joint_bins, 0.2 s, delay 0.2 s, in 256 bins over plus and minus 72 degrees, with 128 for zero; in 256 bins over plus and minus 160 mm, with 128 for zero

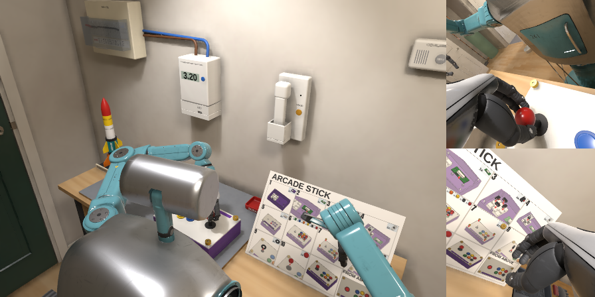R joints 152 80 -98 132 86 -97 64, 444 -344 203, 1 0 -100, 96 -26 1, 25, tips 15 27 124, 24 67 126, 6 67 125. L joints 115 45 -83 107 130 -78 -54, 437 119 126, 0 0 -100, 45 89 0, 27, tips 15 -25 124, 24 -66 126, 7 -67 125. Torso joints 152. Base. Camera -229 -458 842, 70 54 -46, 61 -79 -1

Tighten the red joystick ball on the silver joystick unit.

128 128 128 128 128 128 128 65 128 128 128 128 128 128 128 128 128 127 115 128 118 128 106 99 31 128 128 128 128 128 128 128 128 128 129 128 128 128
